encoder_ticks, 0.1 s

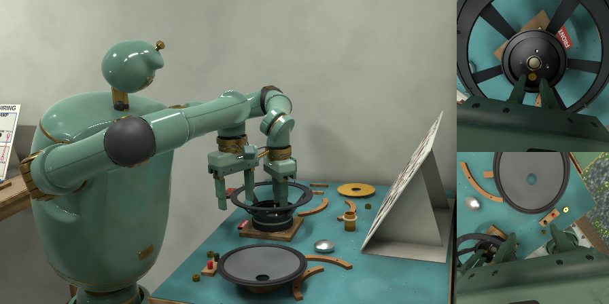R joints 126 15 -93 102 -104 106 -104, 453 -7 166, 0 0 -100, -39 -92 0, 68. L joints 116 57 -98 124 128 -105 -31, 450 234 77, 0 0 -100, -76 66 0, 29. Torso joints 189. Base. Camera 1062 -1049 616, -49 83 -27, 87 49 -7
3486,2218,986,3212,866,3257,862,68,3363,2696,933,3461,3503,848,1697,29,189,0,0,2048

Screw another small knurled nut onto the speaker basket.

3485,2217,985,3211,866,3256,863,68,3455,2705,910,3411,3594,807,1779,30,190,0,0,2048
